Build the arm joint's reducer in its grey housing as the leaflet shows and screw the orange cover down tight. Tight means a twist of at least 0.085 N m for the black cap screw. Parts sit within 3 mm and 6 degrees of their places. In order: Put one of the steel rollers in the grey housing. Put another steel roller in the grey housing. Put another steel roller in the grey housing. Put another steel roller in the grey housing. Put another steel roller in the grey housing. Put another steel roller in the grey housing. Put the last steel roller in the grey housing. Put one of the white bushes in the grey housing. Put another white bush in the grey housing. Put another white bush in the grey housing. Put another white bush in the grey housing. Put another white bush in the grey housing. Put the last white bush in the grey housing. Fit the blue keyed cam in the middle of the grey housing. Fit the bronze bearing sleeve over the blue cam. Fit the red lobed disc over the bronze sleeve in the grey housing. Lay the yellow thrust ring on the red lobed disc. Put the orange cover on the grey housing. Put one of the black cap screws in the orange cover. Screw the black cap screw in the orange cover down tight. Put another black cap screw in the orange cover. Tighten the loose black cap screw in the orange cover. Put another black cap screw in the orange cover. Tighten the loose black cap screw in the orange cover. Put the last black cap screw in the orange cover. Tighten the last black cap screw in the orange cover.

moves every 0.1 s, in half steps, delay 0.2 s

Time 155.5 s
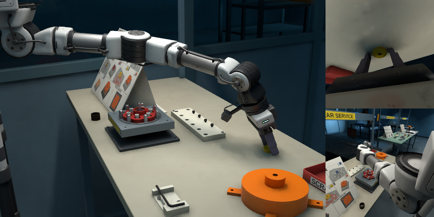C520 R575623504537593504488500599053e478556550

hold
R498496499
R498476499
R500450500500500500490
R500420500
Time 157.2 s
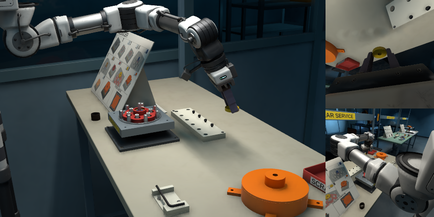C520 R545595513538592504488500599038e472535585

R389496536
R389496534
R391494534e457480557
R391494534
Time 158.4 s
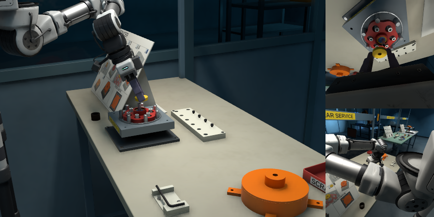C520 R480592533538592504489501599038e447525620

R525512509
R522510504
hold
hold
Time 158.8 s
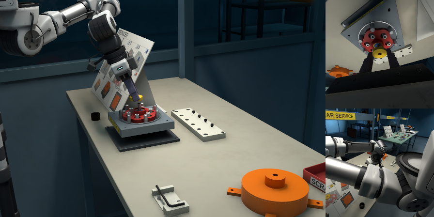C520 R479593537538593504489500599038e444526623

R500500500
hold
R500502500
R501504498499498502500
R501506496
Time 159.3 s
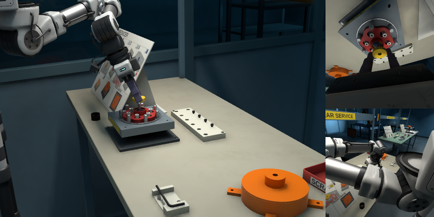C520 R480594537538592504489501599038e444527623

R501508496
R500508500
R500508500
R500508500
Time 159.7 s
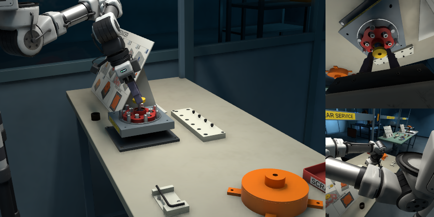C520 R480595536537593504488501599038e445527622

R500510500
R500510500
R500512500
R500512500
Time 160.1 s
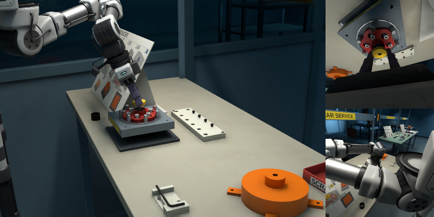C520 R480597536537593504488501599038e445528622

R500512500
R500510500
R500510500
R500508500
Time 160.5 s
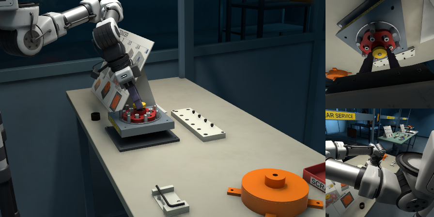C520 R480600536537593504488501599038e446530622

hold
hold
R500502500502500501510
R500502500502500501507
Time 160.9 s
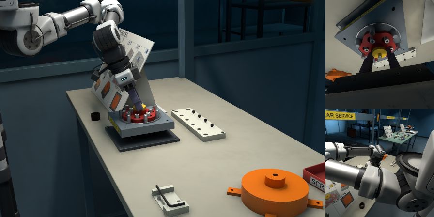C520 R480601536537593504488501599038e446531622

hold
hold
R500496500
R502484501
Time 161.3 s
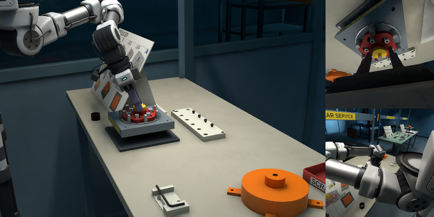C520 R480601536537593505488500599048e447530622

R502470501499500502500e491480504
R505462504499500512500e488478505
R509464507497500524500
R514472508497500532500
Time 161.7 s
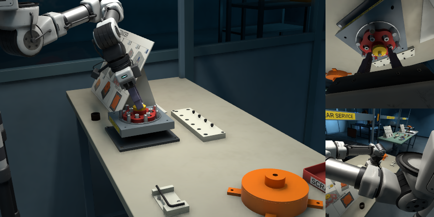C520 R480598536536593504488500599045e446529622

R518480509497500534500
R520484510496500536500
R522490512495500534500
R525496513497500524500
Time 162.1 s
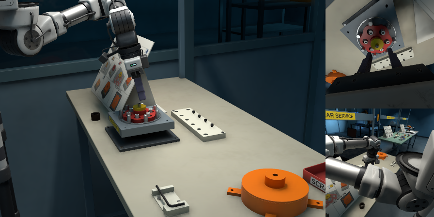C520 R483592538518598503488500599045e445528622

R530500512499500512500
R521500508e504496495
Re501496496
hold
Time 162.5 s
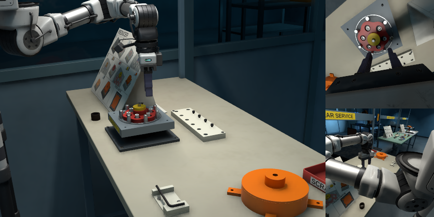C520 R488591540500600500488500599045e448531621

hold
hold
B500499500
B499496500
B498491500
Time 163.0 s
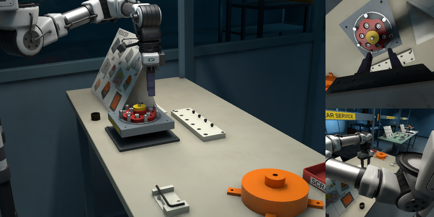C520 R489591541500600500488500599045e448530621

R500500500 B496486500
B495481500
B494477500
B494473500
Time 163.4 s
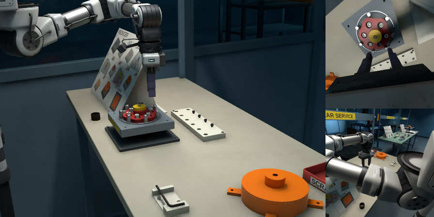C520 R489591538500600500488500599045e448530618

B493469500
B492465500
B490462500
B490459500
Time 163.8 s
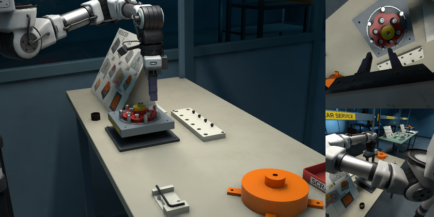C520 R491591527500600500488500599045e450530607

B489457500
B489455500
B489454500
B489453500
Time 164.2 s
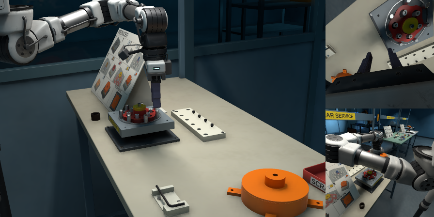C520 R494591511500600500488500599045e452530591

B489453500
B488454500
B489454500
B489455500
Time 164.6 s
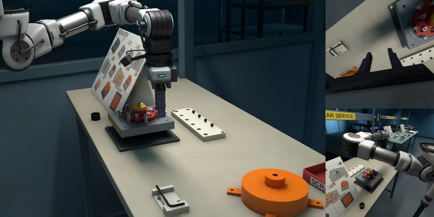C520 R497591492500600500488500599045e456530572

B490457500
B490460500
B491462500
B491465500
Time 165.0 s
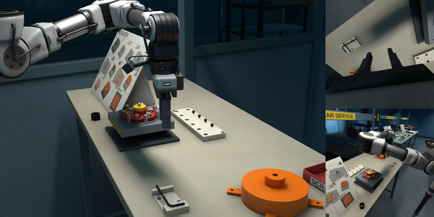C520 R500591473500600500488500599045e459530553

B492469500
B493473500
B495477500
B496482500
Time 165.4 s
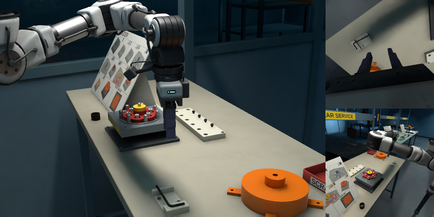C520 R502591458500600500488500599045e461530539

B497487500
B498491500
hold
hold
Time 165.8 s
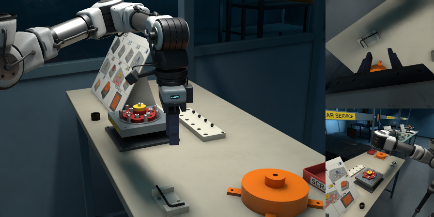C520 R504591451500600500488500599045e462530531

hold
hold
hold
hold
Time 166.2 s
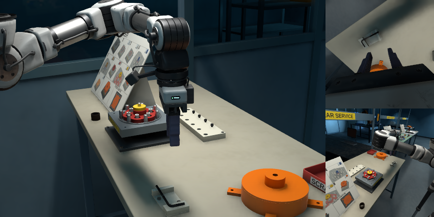C520 R504591450500600500488500599045e463530530

R521504498500498500513
R545510494500496500500
R567514489500486500500
R576516488500474500500e537506463
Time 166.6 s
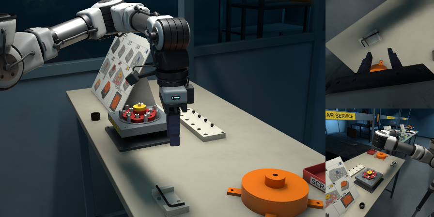C520 R506591450500600500487500599045e465531528

R578516486500464500500e535502462
R576516488501462498500
R574516487501462498500
R574516487501462498500
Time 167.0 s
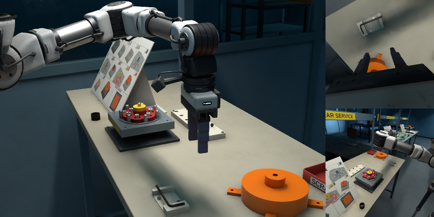C520 R520594447499600500472500596058e470532523

R576514488500462500500e533508455
R575514490500462500500e531508455
R574514489501462498500e532508451
R574516487501462498500e530514450
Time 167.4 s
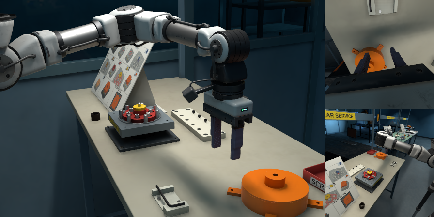C520 R535597445499600500448500585058e477535514

R576516488501464498500e532516444
R576518488501468498500e531516440
R565518489501480498500
R550516491
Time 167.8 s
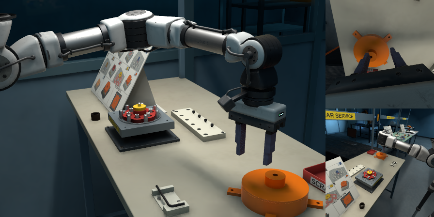C520 R550600443499600500427499569058e484537504

R528510497
R511504499
hold
hold
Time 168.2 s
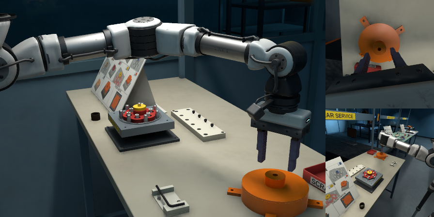C520 R560603441499600500422499562058e488540494

R499522498
R497544497498500499500
R497554497
R498546499e499520504
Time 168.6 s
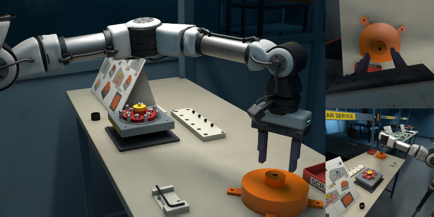C520 R560604441500600500422500562058e488541494

R499528498e501504498
Re501498498
hold
R500498500500500500476
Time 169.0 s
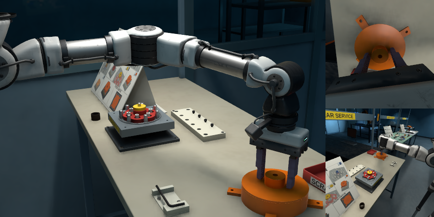C520 R560614441500600499422500562058e488545495

hold
hold
hold
hold
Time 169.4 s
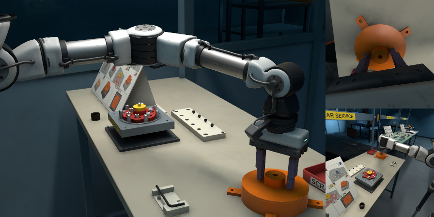C520 R560614441500600500422500562058e488545495

hold
R500496500
R496478505
R488460515
R469450537
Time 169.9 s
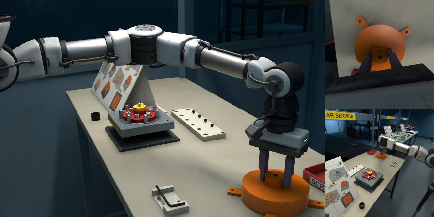C520 R560613441500600500422500562043e488545495

R448454562
R436460580500502500500e449470594
R429464586e438466597
R426466587500502500500e430470595
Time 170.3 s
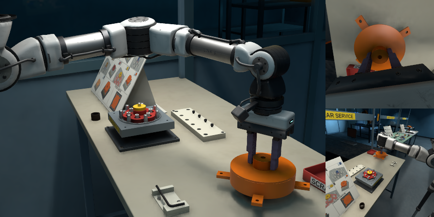C520 R552605449500600500422501562043e484541504

R426466587500502500500e429474586
R428464588e424478581
R426464587499502502500e417476577
R426466587499504502500e414478570
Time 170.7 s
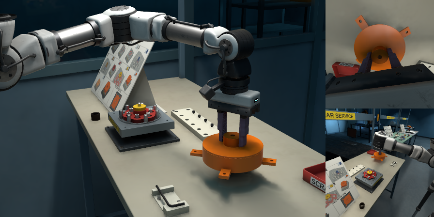C520 R538599467501600500423501564043e471535523

R426466589e410480564
R426466587e405482559
R428466588500502500500e403482552
R428464588e400484545
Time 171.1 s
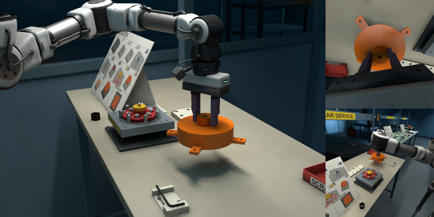C520 R523592484500600499424501565043e453531537

R426466587500504500500e398488540
R426468587e395488533
R426470587499502502500e397492528
R426474589499502502500e397498521
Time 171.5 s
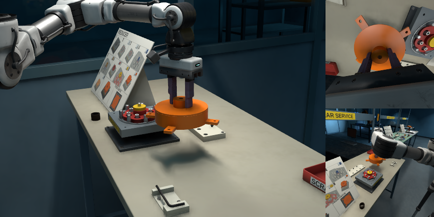C520 R508586502501600500426501567043e433528547

R426482589e396506517
R426490589500502500500e395508511
R426496587e399510505
R433508579500502500500e413514501
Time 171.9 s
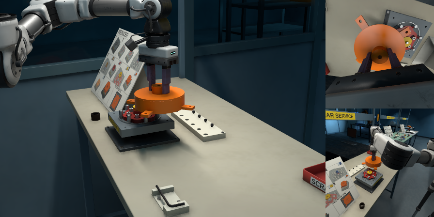C520 R493582520500600499426501568043e412528552

R445520566e430522499
R465534542e454524500
R482538522e479520500
R494526507e494510500
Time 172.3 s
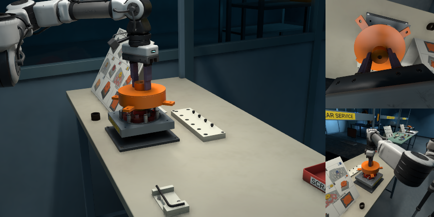C520 R481585534501600499427501569043e393531553

hold
hold
hold
hold
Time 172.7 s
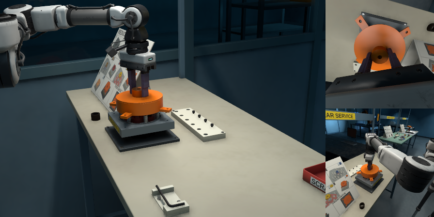C520 R479590536500600499427501569043e390534553

R499498502
R497502503502500501500
R496506505
R498508501
R500506500
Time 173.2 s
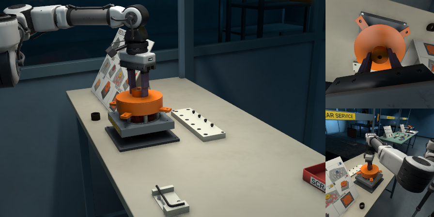C520 R479591537500600500427500569043e390534553

R500506500
R500506500
R500508500
R500506500
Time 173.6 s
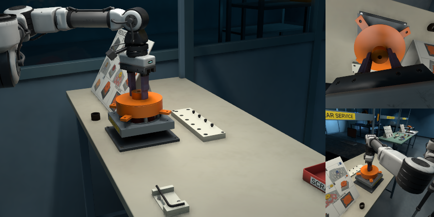C520 R479593537500600500427500569043e390535553

R500506500
R498506499
R498506499
R500506500
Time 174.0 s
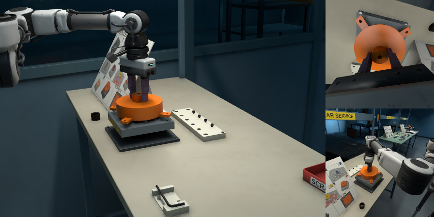C520 R479595537500600500427500569043e390537553

R500506500
R500508500
R500506500
R500504500
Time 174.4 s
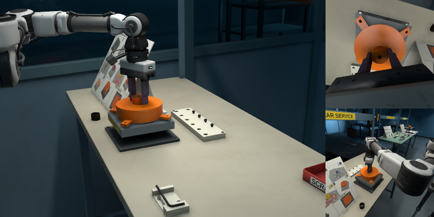C520 R479597537500600500427500569043e390538553

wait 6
R500500500500500500510
R500500500500500500506
hold
hold
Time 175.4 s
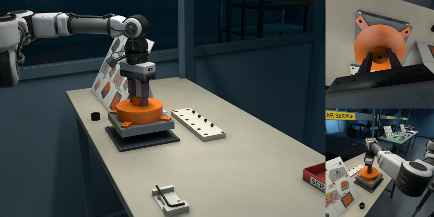C520 R479598537500600500427500569043e390539553

hold
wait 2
R500490500
R499476502500500500474
R503462503
